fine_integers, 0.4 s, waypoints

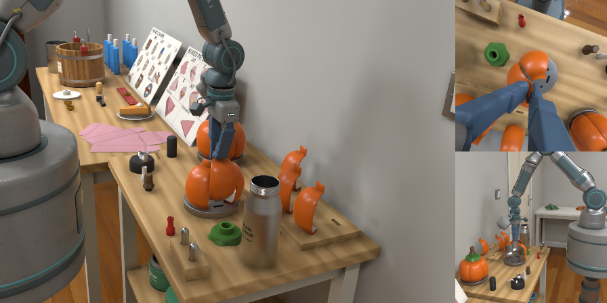R 503 93 154, -1 1 -100, -8 100 1, 7. Base. Camera 129 -902 622, 34 85 -40, 93 -35 5
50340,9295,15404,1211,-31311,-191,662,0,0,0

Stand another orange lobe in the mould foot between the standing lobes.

50336,9331,14997,1214,-31326,-206,33,-1,-25,-1
